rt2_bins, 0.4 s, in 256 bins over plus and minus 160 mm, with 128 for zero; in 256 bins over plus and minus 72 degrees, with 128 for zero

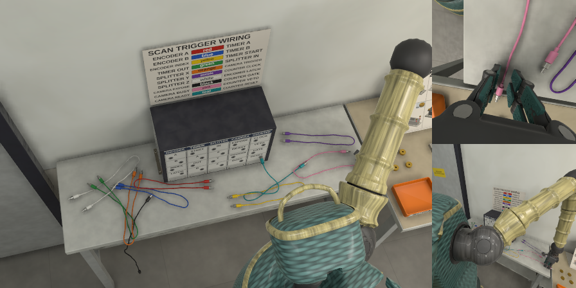R 260 -737 21, -1 0 -100, 85 -53 -1, 24. Base. Camera 11 339 1729, 36 -34 -87, -65 -76 3

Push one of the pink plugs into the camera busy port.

0 128 129 124 127 128 128 254 128 128 128
